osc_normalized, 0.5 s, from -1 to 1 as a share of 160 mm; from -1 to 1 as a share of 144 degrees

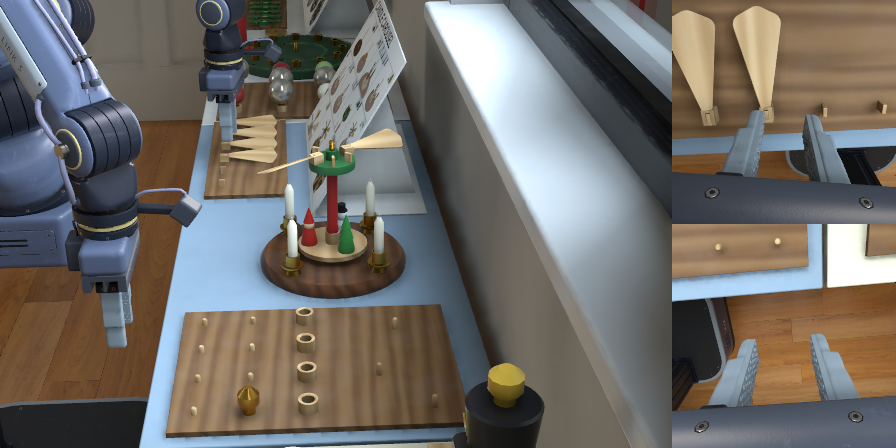R 250 -528 135, 0 0 -100, -1 -100 0, 40. L 341 223 76, 1 -1 -100, -14 -99 1, 30. Base. Camera 442 -1518 743, 5 90 -44, 100 -6 -1

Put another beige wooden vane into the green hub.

[0.000, 0.000, 0.000, 0.000, 0.000, 0.000, 0.27, -0.032, 0.087, -0.134, -0.001, 0.002, 0.043, 0.46, 0.000, 0.000, 0.000]
